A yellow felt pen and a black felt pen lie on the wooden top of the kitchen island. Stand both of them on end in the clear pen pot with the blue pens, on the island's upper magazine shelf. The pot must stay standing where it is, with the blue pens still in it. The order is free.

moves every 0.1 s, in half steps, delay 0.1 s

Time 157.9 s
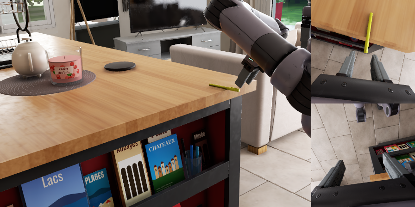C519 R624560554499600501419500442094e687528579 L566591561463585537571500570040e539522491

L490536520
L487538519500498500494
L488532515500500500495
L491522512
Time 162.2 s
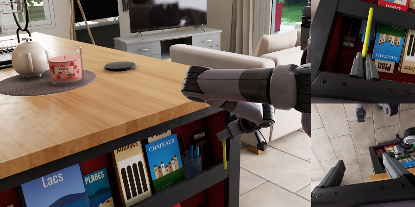C519 R624560554499600501419500442094e687528579 L547638556450559563422500438010e523568489

L490482528517500513500
L483478545525500520500
L477474562531498524500e531514526
L472480571531498524500e535516528
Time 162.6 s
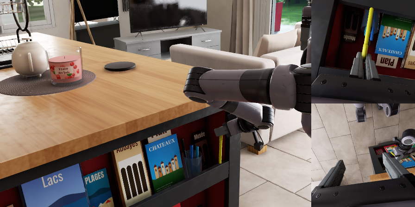C519 R624560554499600501419500442094e687528579 L545635561445547569422500438010e525569491

L467486573528500521500
L455500564522498517500e519538505
L446514548513496511500e513542499
L447532529502496507500e508534495
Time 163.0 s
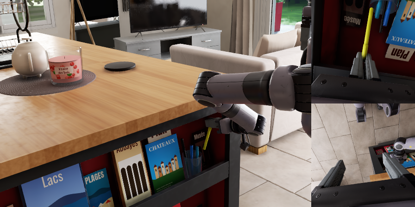C519 R624560554499600501419500442094e687528579 L537632576438523575423500437010e531575495

L454544515490498503500e503532491
L465552513484498496500e502530488
L475552516479498492500e510526497
L486552520476500489500e515514506
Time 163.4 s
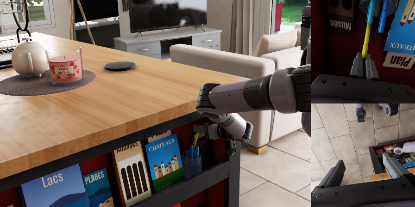C519 R624560554499600501419500442094e687528579 L527641581436524573424496435010e533582493

L488550521475502487500
L489546524478502485500
L490544522478502483500
L489544519479502482500
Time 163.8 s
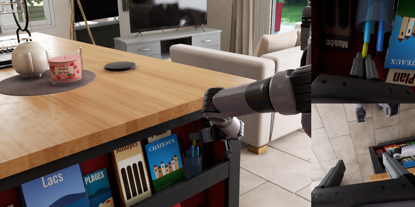C519 R624560554499600501419500442094e687528579 L524653587440544567423491437010e538586496

L489540517481500482500
L491528514486500486500
L495516507493502491500
L497506503
